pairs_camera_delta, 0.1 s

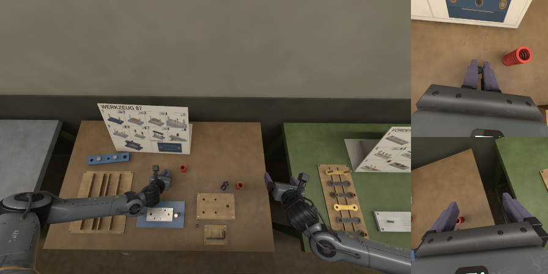R 301 169 702, 10 -30 95, 99 14 -6, 94. L -200 188 902, 11 -25 96, 98 17 -7, 14. Base. Head 0 69. Camera 951, 0 -36 -93

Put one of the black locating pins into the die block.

R: position x=-1 y=+0 z=+0 | L: position x=+5 y=+10 z=-32 rotation rx=+0.0 ry=+0.1 rz=+1.6 grip=-14 | base forward=+0 left=+0 turn_left=+0.0
